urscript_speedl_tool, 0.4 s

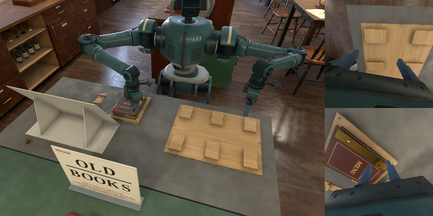R -140 765 849, 0 100 0, 58 0 -81, 40. L 408 680 768, 1 100 1, -47 1 -88, 110. Base. Camera 820, 0 67 74, 100 -1 0

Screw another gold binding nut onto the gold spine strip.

speedl(in_tool([0.000, -0.001, -0.146, 0.00, 0.00, 0.00]), a=5) # right
rq_move(162) # right
speedl(in_tool([0.000, 0.000, 0.000, 0.00, 0.00, 0.00]), a=5) # left
rq_move(1) # left
set_base([0.000, 0.000, 0.000])
